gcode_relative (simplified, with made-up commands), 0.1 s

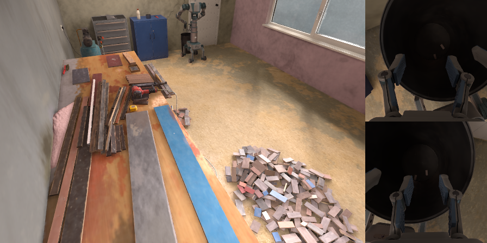R 463 -121 535, 37 6 -93, 19 -98 1, 44. L 481 -5 542, 34 -16 -93, -42 -91 0, 68. Base. Camera -4508 2374 1950, 72 -33 -61, -42 -91 0

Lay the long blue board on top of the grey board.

T1 G91 G1 X0.2 Y0.0 Z9.3
T2 G91 G1 X0.2 Y-0.4 Z9.3
